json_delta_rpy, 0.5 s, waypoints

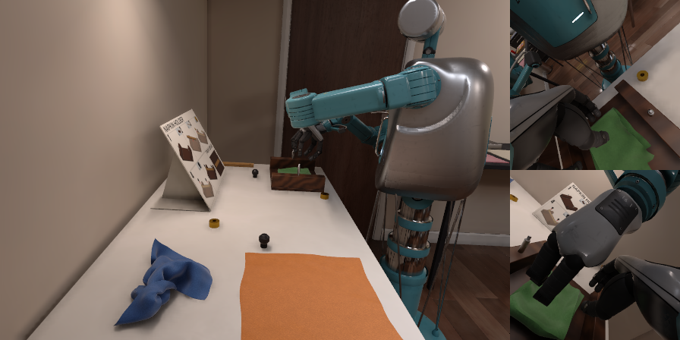R 464 4 115, 26 15 -95, 83 47 30, 30, tips 15 25 124, 21 69 125, 4 69 126. L 416 64 116, 26 15 -95, 81 51 30, 31, tips 15 -24 124, 21 -69 125, 4 -70 125. Base. Camera -42 1234 436, 49 -82 -30, -85 -52 4

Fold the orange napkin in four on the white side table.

{"right": {"position": {"x": 8.2, "y": -11.8, "z": 30.3}, "rotation": {"roll": -1.9, "pitch": 4.4, "yaw": -5.1}, "thumb": {"thumb_x": 0.0, "thumb_y": -1.1, "thumb_z": 0.4}, "index": {"index_x": 0.2, "index_y": 0.9, "index_z": 0.6}, "middle": {"middle_x": 0.4, "middle_y": 0.9, "middle_z": 0.0}}, "left": {"position": {"x": 19.0, "y": 20.4, "z": 29.2}, "rotation": {"roll": -5.1, "pitch": 1.6, "yaw": 29.4}, "thumb": {"thumb_x": 0.3, "thumb_y": 0.6, "thumb_z": -0.3}, "index": {"index_x": 0.0, "index_y": -0.1, "index_z": 0.1}, "middle": {"middle_x": 0.0, "middle_y": -0.4, "middle_z": -0.3}}, "base": {"forward": -0.1, "left": 0.2, "turn_left": 0.0}}
